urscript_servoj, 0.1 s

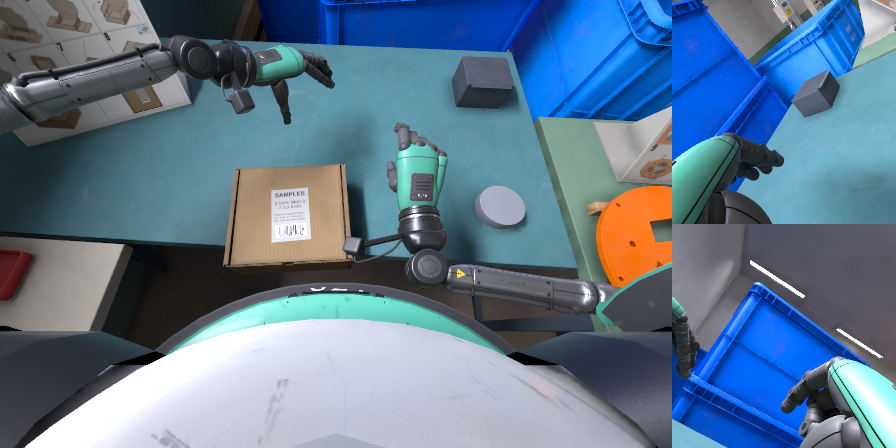R joints 21 54 -77 133 -71 -78 103, 396 -105 167, 86 6 -51, 51 -6 86, 33, tips 15 13 125, 15 80 125, 7 44 74, -10 40 66, -22 39 60. L joints 73 52 -85 99 94 -23 -22, 538 59 146, 19 -31 -93, -51 78 -37, 96, tips 15 12 123, 21 -105 125, 4 -107 125, -12 -107 121, -28 -105 102. Torso joints 303. Base. Head 0 63. Camera 95 0 534, 39 0 -92, 0 -100 0
servoj([0.3680, 0.9381, -1.3508, 2.3267, -1.2331, -1.3700, 1.7986]) # right
rq_move(166) # right
set_thumb([0.015, 0.013, 0.125]) # right
set_index([0.015, 0.080, 0.125]) # right
set_middle([0.007, 0.044, 0.074]) # right
set_ring([-0.010, 0.040, 0.066]) # right
set_little([-0.022, 0.039, 0.060]) # right
servoj([1.2704, 0.9010, -1.4918, 1.7328, 1.6480, -0.4041, -0.3848]) # left
rq_move(0) # left
set_thumb([0.015, 0.012, 0.123]) # left
set_index([0.021, -0.105, 0.125]) # left
set_middle([0.004, -0.107, 0.125]) # left
set_ring([-0.012, -0.107, 0.121]) # left
set_little([-0.028, -0.105, 0.102]) # left
set_torso([0.303])
set_base([0.000, 0.000, 0.0000])
set_head([0.0010, 1.1008])

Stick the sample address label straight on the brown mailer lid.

servoj([0.3607, 0.9383, -1.3591, 2.3380, -1.2509, -1.3810, 1.7907]) # right
rq_move(167) # right
set_thumb([0.015, 0.014, 0.124]) # right
set_middle([0.007, 0.044, 0.073]) # right
servoj([1.2746, 0.9212, -1.4970, 1.7634, 1.6258, -0.3956, -0.3608]) # left
set_index([0.021, -0.106, 0.124]) # left
set_ring([-0.012, -0.106, 0.121]) # left
set_little([-0.029, -0.105, 0.102]) # left
set_base([-0.028, 0.005, -0.0001])
